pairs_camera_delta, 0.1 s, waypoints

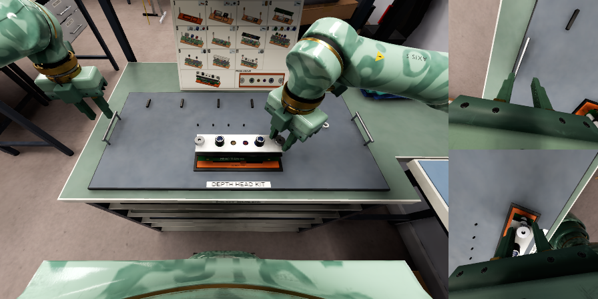R 139 -23 426, 0 53 85, 57 70 -43, 34. L -334 -96 464, -1 54 84, 99 -10 8, 34. Base. Head 0 58. Camera 452, 0 -53 -85

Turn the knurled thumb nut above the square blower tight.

R: position x=+5 y=-15 z=-21 rotation rx=+0.0 ry=+0.2 rz=+0.0 | L: position x=+0 y=+0 z=+1 | base forward=-1 left=+0 turn_left=+0.0 | head pan=-0.1 tilt=-0.2
